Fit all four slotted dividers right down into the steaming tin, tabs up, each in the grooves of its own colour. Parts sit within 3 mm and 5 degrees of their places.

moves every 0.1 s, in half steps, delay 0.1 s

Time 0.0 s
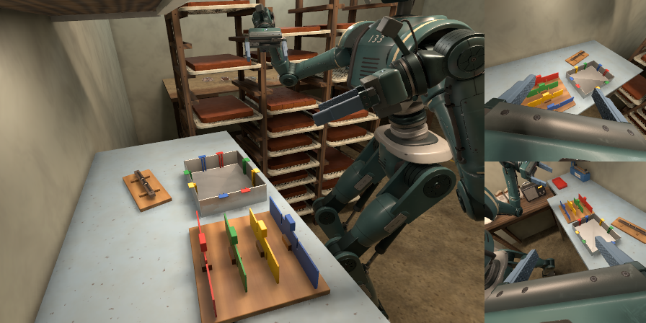C527 R519527484501555416400496496110e550554567 L532539367413545523532513594110e614580357

hold
B501501500
B502505501
B504509502
B506514503
B508519504
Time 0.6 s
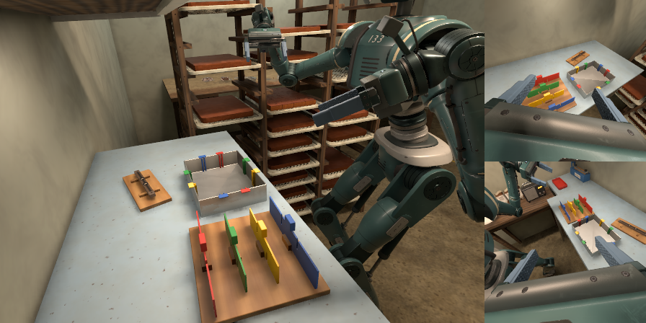C527 R518527481501555416400496496110e548554563 L531539364413545523531513594110e613580354

B510523505
B511527506
B513530506
B514533507
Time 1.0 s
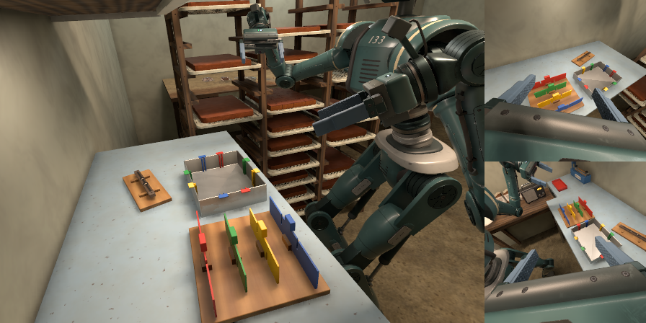C527 R513527469503555416400496494110e542554551 L529539353413545521530513594110e611580343

B515536507
B515538508
B516539508
B517539508
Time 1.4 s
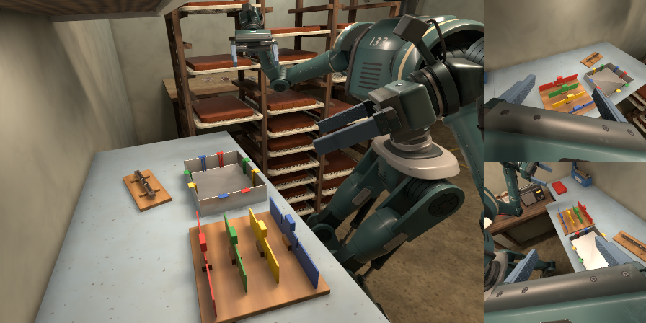C527 R507527452504555417400496492110e534554534 L525539336413545519528513595110e607580327

B517539508
B516539508
B515538508
B515536508
